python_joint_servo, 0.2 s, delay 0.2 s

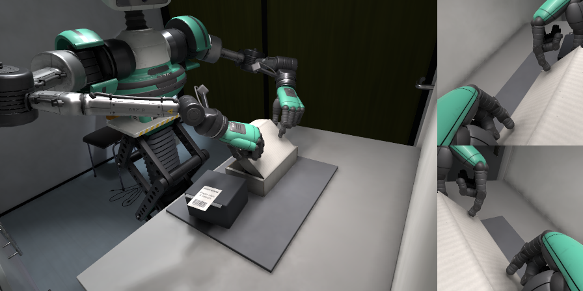R joints 100 53 -111 112 88 -28 26, 465 -52 977, -13 31 -94, 79 60 9, 21, tips 14 21 124, 15 72 125, 7 43 74, -10 40 66, -21 39 60. L joints 47 57 -49 111 83 -54 7, 466 111 977, -14 -31 -94, -78 62 -9, 21, tips 14 -21 124, 15 -72 125, 7 -44 74, -10 -40 66, -22 -39 60. Torso joints 306. Base. Camera 794 -521 1321, -60 65 -47, 77 63 -11
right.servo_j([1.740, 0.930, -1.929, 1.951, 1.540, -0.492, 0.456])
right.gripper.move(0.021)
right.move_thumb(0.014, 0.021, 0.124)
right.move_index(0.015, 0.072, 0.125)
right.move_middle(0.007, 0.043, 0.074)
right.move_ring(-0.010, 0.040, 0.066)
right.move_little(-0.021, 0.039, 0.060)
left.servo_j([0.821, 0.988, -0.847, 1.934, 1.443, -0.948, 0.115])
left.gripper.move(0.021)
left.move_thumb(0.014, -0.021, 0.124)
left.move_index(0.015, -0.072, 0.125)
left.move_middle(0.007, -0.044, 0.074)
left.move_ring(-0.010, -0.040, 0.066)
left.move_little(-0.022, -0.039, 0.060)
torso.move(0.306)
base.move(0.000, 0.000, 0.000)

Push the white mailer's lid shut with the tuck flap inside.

right.servo_j([1.598, 1.078, -1.934, 2.054, 1.166, -0.214, 0.601])
right.gripper.move(0.016)
right.move_thumb(0.019, 0.025, 0.124)
right.move_middle(0.006, 0.043, 0.074)
left.servo_j([0.585, 1.127, -0.770, 2.006, 1.589, -0.606, -0.148])
left.gripper.move(0.016)
left.move_thumb(0.020, -0.027, 0.124)
left.move_index(0.015, -0.071, 0.125)
left.move_little(-0.021, -0.039, 0.060)
